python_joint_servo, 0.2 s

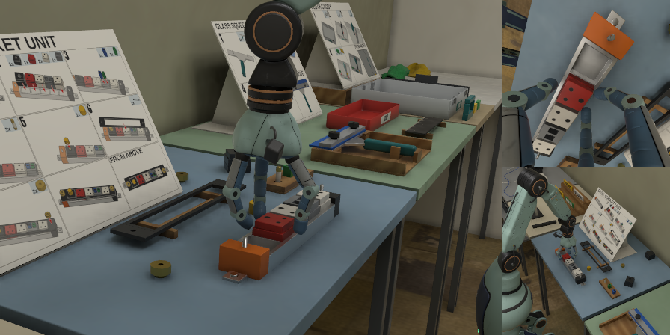R joints -15 15 128 -7 27 20, 339 97 845, 1 -1 -100, 100 1 1, 52, tips 0 -56 146, 20 11 147, -20 11 147. Torso joints 220. Base. Camera -12 868 1145, 42 -87 -26, -89 -45 6
arm.servo_j([-0.267, 0.269, 2.227, -0.116, 0.474, 0.358])
arm.gripper.move(0.052)
arm.move_thumb(0.000, -0.056, 0.146)
arm.move_index(0.020, 0.011, 0.147)
arm.move_middle(-0.020, 0.011, 0.147)
torso.move(0.220)
base.move(0.000, 0.000, 0.000)

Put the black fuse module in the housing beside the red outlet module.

arm.servo_j([-0.255, 0.216, 2.228, -0.103, 0.513, 0.323])
arm.move_thumb(0.000, -0.057, 0.146)
arm.move_index(0.020, 0.011, 0.146)
